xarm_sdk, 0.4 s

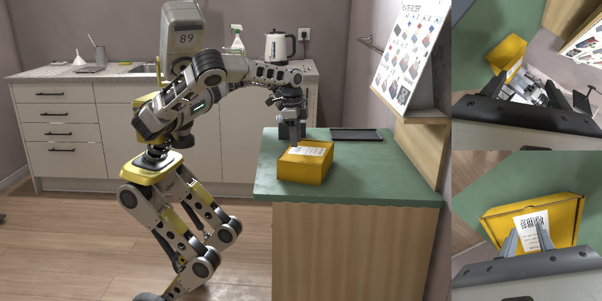R 477 -18 904, 11 1 -99, 0 100 1, 38. L 437 190 953, 64 -71 -30, 42 0 91, 80. Base. Camera 740 -1190 1348, -38 85 -37, 92 39 -4
right.set_servo_cartesian([477.1, -18.0, 904.5, 179.4, 6.1, 179.7])
right.set_gripper_position(292)
left.set_servo_cartesian([436.5, 189.9, 953.2, 108.3, 17.5, 47.5])
left.set_gripper_position(616)
base.move(0.0, 0.0, 0.0)

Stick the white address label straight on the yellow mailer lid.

right.set_servo_cartesian([467.8, -99.6, 946.4, 173.6, 15.2, 182.3])
right.set_gripper_position(509)
left.set_servo_cartesian([436.3, 188.9, 953.9, 108.4, 17.4, 47.4])
base.move(-0.2, 0.0, 0.0)
